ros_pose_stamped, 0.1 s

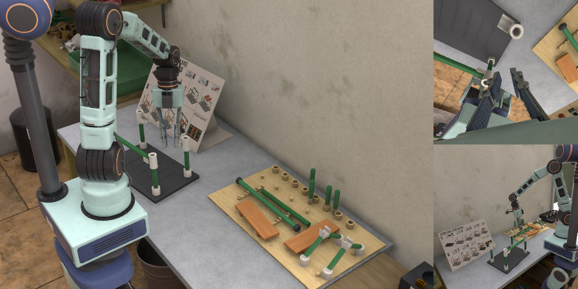R 330 159 1062, -11 -16 -98, 82 -58 0, 24. Base. Camera -367 -1116 2012, 47 68 -56, 82 -57 -1
pose: {position: {x: 0.3296, y: 0.1587, z: 1.0618}, orientation: {x: 0.883, y: 0.458, z: -0.089, w: 0.047}}
gripper: {position: 0.0244}
base: {forward: 0.0000, left: 0.0000, turn_left: 0.000}

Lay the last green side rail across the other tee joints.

pose: {position: {x: 0.3449, y: 0.1410, z: 1.0593}, orientation: {x: 0.918, y: 0.386, z: -0.087, w: 0.038}}
base: {forward: 0.0000, left: -0.0001, turn_left: 0.000}
